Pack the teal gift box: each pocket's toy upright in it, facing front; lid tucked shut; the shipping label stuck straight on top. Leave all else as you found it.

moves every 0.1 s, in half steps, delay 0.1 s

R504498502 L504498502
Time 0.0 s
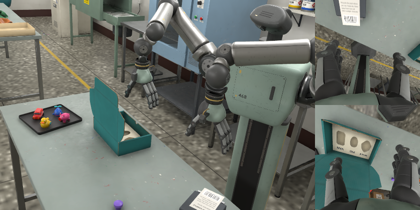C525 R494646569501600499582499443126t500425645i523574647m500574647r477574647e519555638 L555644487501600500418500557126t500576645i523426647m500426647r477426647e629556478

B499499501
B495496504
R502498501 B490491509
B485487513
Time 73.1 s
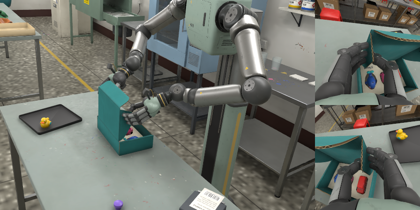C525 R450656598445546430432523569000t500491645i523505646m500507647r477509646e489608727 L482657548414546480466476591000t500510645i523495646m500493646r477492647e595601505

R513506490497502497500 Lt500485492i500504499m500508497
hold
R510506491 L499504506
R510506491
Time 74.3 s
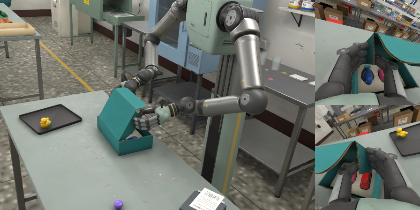C525 R461663604438525425431527567000t500491645i523504645m500507647r477511648e502619729 L493666554407525474468473591000t500510645i523494645m500493647r477491647e598617517

R524546506494496513500e518520484 L514538517489506511500
R515540504500494515500 L511530515487506505500e511520524
R512532503504494515500 L508522512486506503500e515516522
R508522501506494511500 L505512509485504500500e513508514
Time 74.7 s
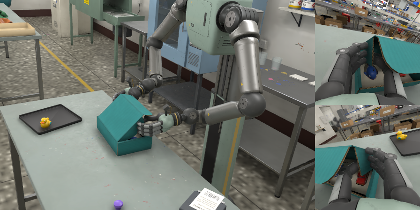C525 R464670606437514424426520565000t500490645i523503645m500507647r477512648e506623726 L496673556405515474471480594000t500510645i523493645m500492647r477492647e600623524

R507516499507496505500 L499506506490504498500e508504508
R505514498506498501500
R505512498
L497500507
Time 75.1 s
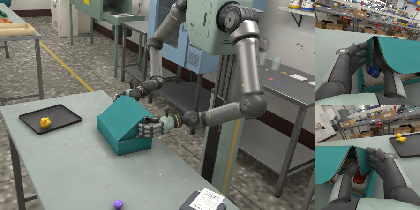C525 R464671606437512424425514565000t500490645i523504645m500507647r477510647e507624726 L497674556404513474473486595000t500509645i523493645m500492647r477493647e602625526

hold
Rt500509496i500497499m500495498r500496498 Li500505500m500510495
R505510498504500500500t500501500i500499500m500499500r500500501
R505510498506502501500t500499500i500501500m500501500r500501500
R505510498506502501500r500501500
R503504497506502502500t500499499i500500499m500501499r500501499
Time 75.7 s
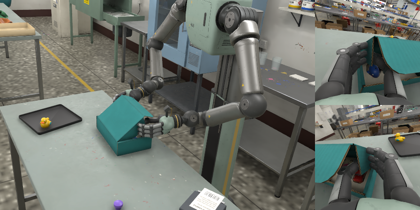C525 R464672606435514425426513566002t500489646i523506646m500509647r477511648e508624725 L496674556404513474473486595000t500509645i523493646m500493646r477493647e602624526

R505502498505502504500i500500499r500501499
R507502499503504503500t500495500i500504500m500505500r500505500
R508502501503504503500t500492500i500510501m500509500r500507500
R520498509502502505500t500490500i500514501m500513500r500509500
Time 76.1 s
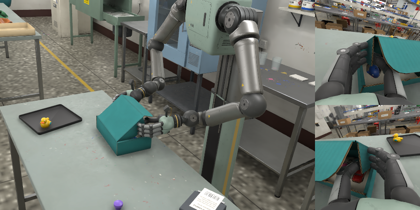C525 R464672607433514427428509569008t500487645i523510646m500512647r477514647e509625724 L496674556404513475473486595000t500510645i523493646m500493646r477493647e602624526

R540494519501500509500t500489500i500517500m500512500r500510500
R546492535503494508500t500488499m500511500r500511499
R540490550510488502500i500508500
R518484564519478495500
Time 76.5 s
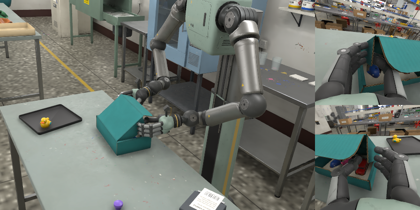C525 R472671612434513426426504567033t500475645i523526646m500525647r477525647e512625728 L496674556404513475473486595000t500510645i523494646m500493646r477493647e602624526

R495480578529466484500r500502500e439374602
R472474590534462482500t500498500
R448466595531468489500
R431454586526470496500
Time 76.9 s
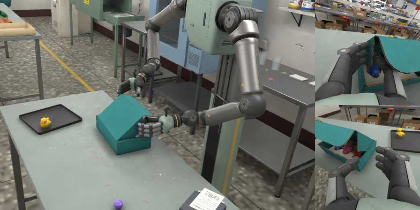C525 R470667629455535418412498548039t500471645i523528646m500528647r477528647e503602748 L496674556404513475473486595000t500510645i523494646m500493646r477493647e602624526

R423438569529468499500 Li500503499m500508497
R428422541532462501500
R449410498538456503500
R476410455540452504500
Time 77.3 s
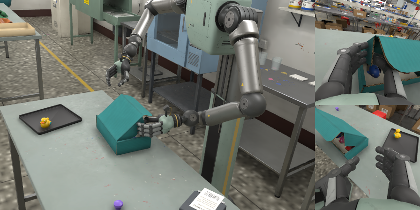C525 R456654641476554419403489522040t500470645i523528646m500528647r477528647e500576759 L496674556404513475473486595000t500510645i523494646m500493646r477492647e602624526

R504426419539456506500e417492434
R527444396536462507500e399500405
R544464386532466507500
R555482387528470506500
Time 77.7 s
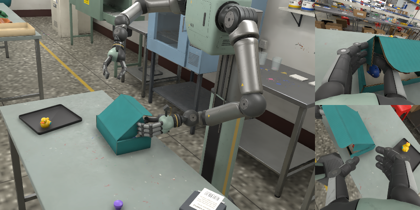C525 R458640624496574433402483487040t500470645i523528646m500528647r477528647e485573747 L496674556404513475473486595000t500510645i523494646m500493646r477492647e602624526

R563498390525474502500
R565510393523478501500e433502352
R568520397521480502500e450502352
R569526401519480502500e468506351
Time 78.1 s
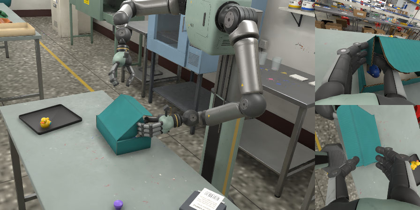C525 R472641601506585448407485466040t500470645i523528646m500528647r477528647e467574716 L496674556404513475473486595000t500510645i523494646m500493646r477492647e602624526

R571536404517480501500e484512354
R563534420513484499500e498510373
R536518457
R511504489502498501500
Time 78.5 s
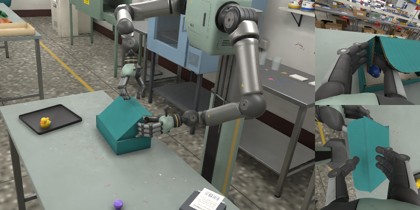C525 R486649582512591459413490452040t500470645i523528646m500528647r477528647e463576686 L496674556404513475473486595000t500510645i523494646m500493646r477492647e602624526

hold
R500498504
hold
hold
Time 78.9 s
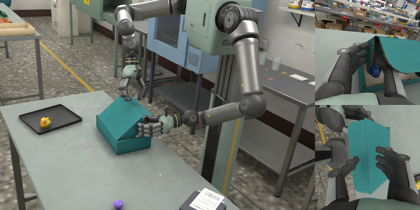C525 R486649582511591460413490452040t500470645i523528646m500528647r477528647e463576683 L496674556404514475473486595000t500510645i523494646m500493646r477492647e602624526

R502498501
R502498501
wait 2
R502510505499500502500 L503500503498502499500t500489495i500502500m500505498r500508497
R504520511496500505500 L504500502496506498500t500497499i500501500m500501499r500502499
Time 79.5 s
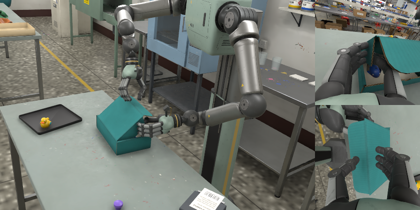C525 R486649581511591459413490452040t500470645i523528646m500528647r477528647e463576683 L496674556404514475473486595000t500510645i523494646m500493646r477492647e602624526

R507526514496502505500 L502502501496506498500t500501500i500499500m500499500r500499500
R505524513498502506500 L502502501496506498500
R505526513498500506500 L502500501496506498500t500501500i500499500m500499500r500499500
R504522511498500506500 L502500501496506498500i500499500m500499500
